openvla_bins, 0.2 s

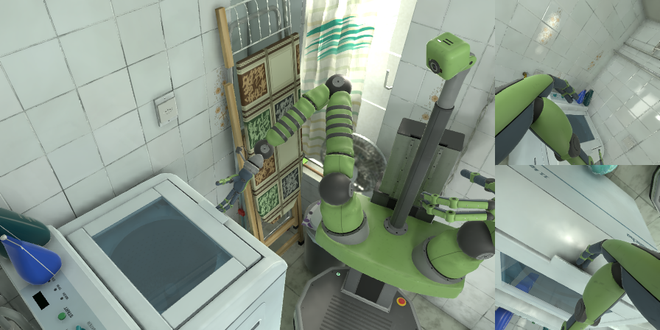R -107 117 1462, -70 46 -55, -3 75 66, 118, tips 15 -28 141, 23 110 144, 6 110 144. L 397 42 775, -58 -25 78, 80 -36 48, 118, tips 15 27 141, 23 -110 144, 6 -110 144. Camera 2201, -1 -72 -69

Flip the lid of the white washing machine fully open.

124 129 123 128 128 128 255 128 128 128 128 128 128 128 128 128 128 128 128 128 128 128 255 128 128 128 128 128 128 128 128 128
